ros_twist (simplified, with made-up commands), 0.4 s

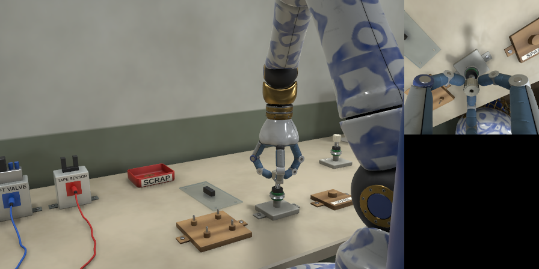R 442 -124 81, 0 0 -100, -90 -45 0, 27, tips 0 -22 132, 18 10 132, -19 10 132. Base. Camera -187 387 379, 87 -44 -23, -45 -89 -3

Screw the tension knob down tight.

twist: {linear: {x: 0.000, y: 0.000, z: 0.000}, angular: {x: -0.01, y: 0.00, z: 2.05}}
gripper: {position: 0.029}
thumb: {thumb_x: 0.000, thumb_y: 0.000, thumb_z: 0.000}
index: {index_x: 0.002, index_y: 0.003, index_z: 0.000}
middle: {middle_x: -0.003, middle_y: 0.003, middle_z: 0.000}
cmd_vel: {linear: {x: 0.000, y: 0.000}, angular: {z: 0.000}}
